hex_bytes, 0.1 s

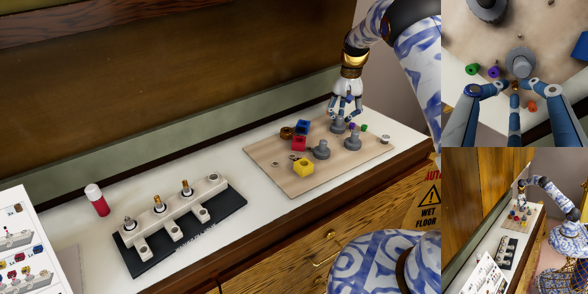R 364 526 787, 0 100 0, -67 0 74, 24, tips 0 -20 146, 17 10 146, -17 10 147. Base. Camera 562, -6 62 78, 100 9 0

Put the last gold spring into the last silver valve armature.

7FD803817800800800DE98008208007EC7F28008257E2803800800800
